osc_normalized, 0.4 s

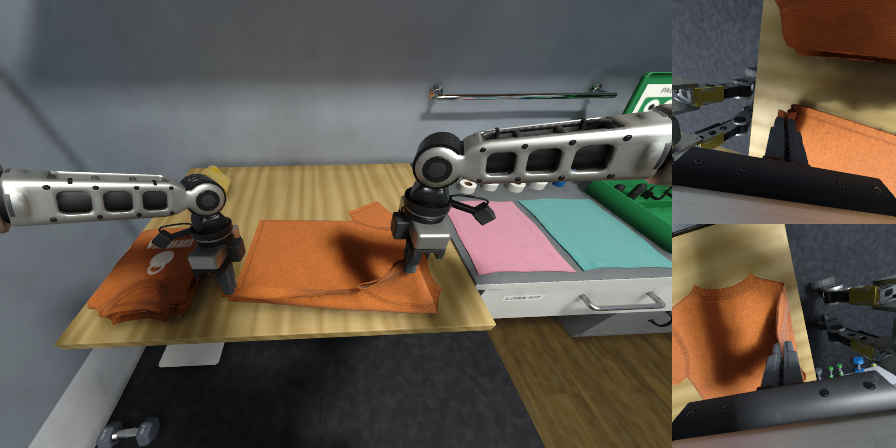R 390 -152 992, -9 0 -100, -100 3 9, 2. L 402 213 917, -24 1 -97, 97 -3 -24, 4. Base. Head -2 43. Camera 122 -3 1356, 73 -3 -69, -4 -100 0

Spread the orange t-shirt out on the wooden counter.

[0.429, -0.018, -0.084, 0.005, 0.087, -0.010, 1.00, 0.149, -0.006, -0.024, 0.002, 0.123, -0.013, 1.00, 0.000, 0.000, 0.000, 0.000, 0.000]
